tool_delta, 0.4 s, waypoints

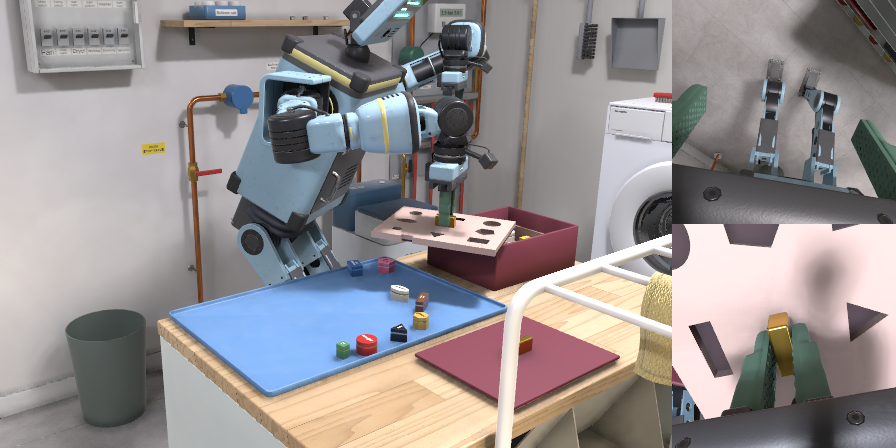R 223 393 1355, -1 100 3, -43 2 -90, 13. L 324 264 1936, 0 100 0, -39 0 -92, 110. Base. Camera 535, 0 29 96, 100 0 0

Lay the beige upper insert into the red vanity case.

R544411495499498436493 L500500500
